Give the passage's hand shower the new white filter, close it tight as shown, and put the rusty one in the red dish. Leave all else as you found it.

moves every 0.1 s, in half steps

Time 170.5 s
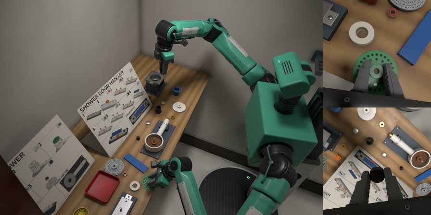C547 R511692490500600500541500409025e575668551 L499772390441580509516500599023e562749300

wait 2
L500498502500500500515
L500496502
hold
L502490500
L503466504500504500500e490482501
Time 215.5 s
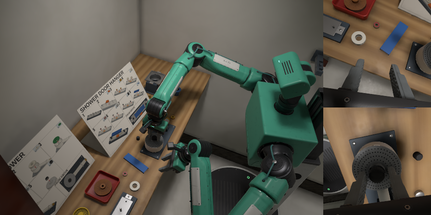C547 R504754437500600500406500533037e551684517 L512741393438577513520500598045e554740303

R502498502500390500500
R502498502500390500500
R504498501502390500500e496518501
R502500502502390500500
R502500502500392500500
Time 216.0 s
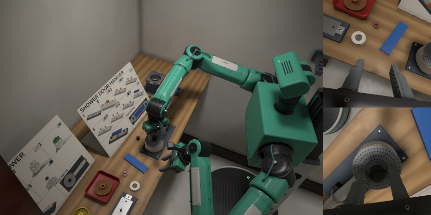C547 R504754437500600500422500437037e549689518 L512741393438577513520500598045e554740303

R502498502500392500500
R504498501502390500500
R502498500502390500500e498512498
R502498500500406500464
R502498502500480500500
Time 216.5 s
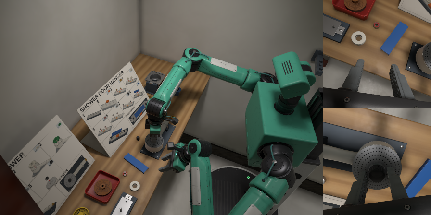C547 R504754437500600500508500400026e549693519 L512741393438577513520500598045e554740303

R502498502500562500500
R502500502498602500500
R502500502498610500500e501484494
R502498502500610500500
R502498502498610500500
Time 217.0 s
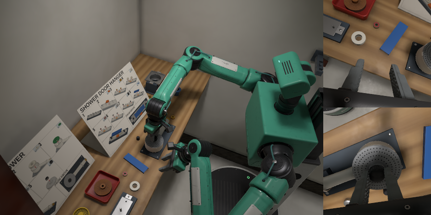C547 R504754437500600500434500425025e549689518 L512741393438577513520500598045e554740303

R502498502498610500500
R502498502498610502500
R502498502498610502500e503480494
R502498502498608502500
R502498500498608502500
